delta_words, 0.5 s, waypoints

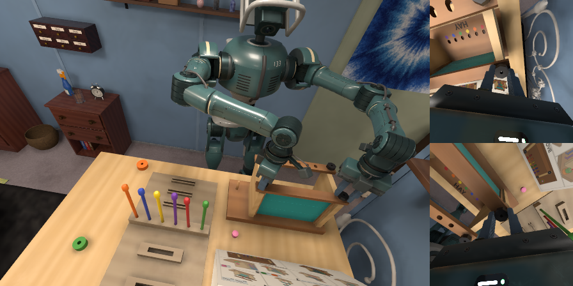R 199 496 357, 0 100 0, -55 0 -84, 27. L 447 497 327, -1 100 0, 83 0 -56, 27. Base. Camera 719, 6 69 72, 100 -9 0

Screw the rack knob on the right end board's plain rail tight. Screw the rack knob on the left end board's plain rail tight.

R up 1 tipaway 1 cw 64 close 27 L up 1 away 1 cw 64 close 26 B500500500
